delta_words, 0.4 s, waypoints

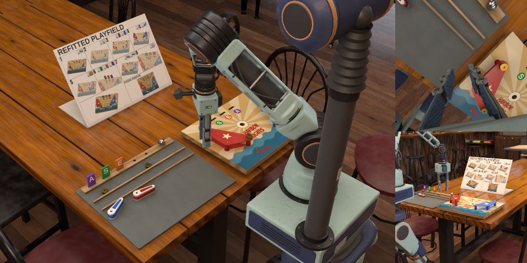R 24 1039 1312, 1 100 1, -21 0 98, 33. Base. Camera 1154, 0 61 79, 100 0 0

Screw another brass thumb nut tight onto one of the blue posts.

R left 100 near 45 ccw 39 B500500500
